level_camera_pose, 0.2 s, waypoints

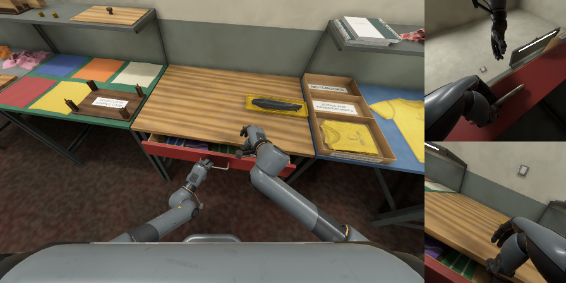R 130 546 388, -23 91 34, 16 -31 94, 34, tips 16 21 123, 26 72 124, 6 72 124, -13 40 66. L -9 714 360, 46 49 74, -26 87 -41, 0, tips 17 -42 121, 24 -51 123, 6 -46 120, -14 -43 57. Base. Head 0 55. Camera 1406, 0 82 57, 100 0 0
R533636347477591534516469594034t500500500i500500500m500500500r500500500 L498678340546549574474587459000t500500500i500500500m500500500r500500500 B500500500 E500500

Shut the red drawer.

R533636347477591534516469594035 L498678344546550574473587458000t504471485i499512494m500505497
